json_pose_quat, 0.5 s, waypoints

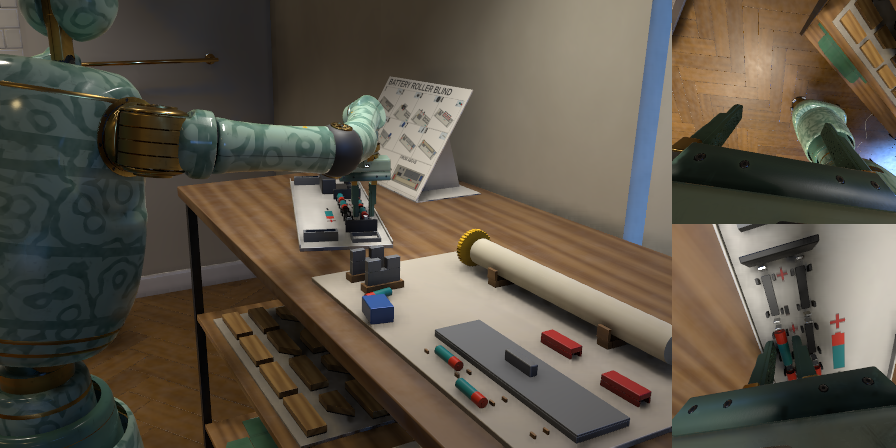R 654 -257 24, 0 0 -100, -66 75 0, 24. L 361 381 128, 0 0 -100, 0 -100 0, 110. Base. Camera -546 -1059 442, 77 56 -30, 59 -81 -1
{"right": {"position": [0.654, -0.257, 0.024], "rotation": [0.001, -0.355, 0.935, 0.001], "gripper": 0.024}, "left": {"position": [0.361, 0.381, 0.128], "rotation": [0.000, -1.000, 0.000, 0.000], "gripper": 0.110}, "base": [0.000, 0.000, 0.000]}

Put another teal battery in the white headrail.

{"right": {"position": [0.619, -0.291, 0.068], "rotation": [0.000, -0.367, 0.930, 0.000]}}
